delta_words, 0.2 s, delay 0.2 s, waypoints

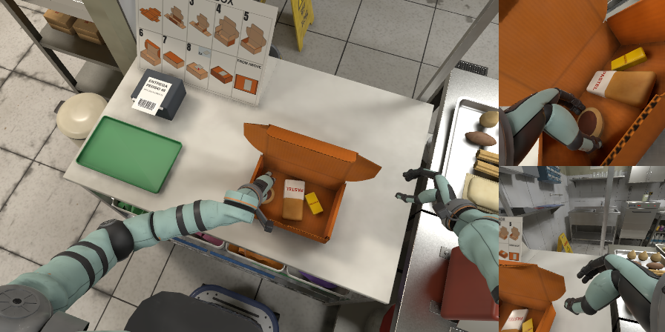R 323 747 256, -63 72 30, 50 9 86, 40, tips 13 13 104, 18 65 106, 3 65 106. L 25 957 309, 3 100 5, -48 5 -88, 53, tips 13 -5 105, 18 -70 105, 3 -72 105. Base. Camera 978, -2 93 38, 100 2 0

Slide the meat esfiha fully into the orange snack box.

R right 0 tipaway 0 close 1t500501500i500499500m500500500 L down 1 cw 1 close 18t500491500i500503500m500505499 B500500500
